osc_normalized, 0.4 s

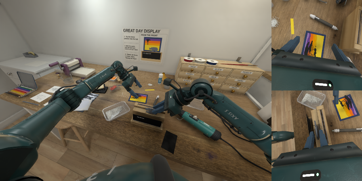R 421 -11 100, 5 65 -76, 100 -8 0, 18. L 591 108 66, 0 -65 -76, -100 1 -1, 110. Base. Camera 114 19 447, 77 17 -61, 22 -98 0

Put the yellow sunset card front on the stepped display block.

[-0.010, -0.132, 0.174, 0.000, 0.000, 0.000, 0.66, 0.012, -0.021, -0.165, 0.000, 0.000, 0.000, -1.00, 0.000, 0.000, 0.000]
